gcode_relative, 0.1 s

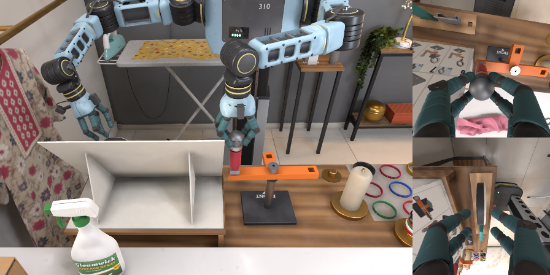R 415 -458 212, -4 34 -94, -99 -11 0, 34, tips 19 -25 132, 19 25 131, -19 25 131, -19 -25 131. L 519 -32 291, 0 0 -100, -22 97 1, 22, tips 19 20 130, 19 -18 130, -19 -19 130, -19 20 130. Base. Camera 1148 -25 780, -78 -11 -61, -12 99 -2

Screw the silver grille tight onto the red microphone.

T1 G91 G1 X0.0 Y0.0 Z0.0 A0.0 B0.0 C0.0 S34.3
T2 G91 G1 X-0.4 Y-0.2 Z0.6 A0.0 B0.1 C-7.0 S6.7
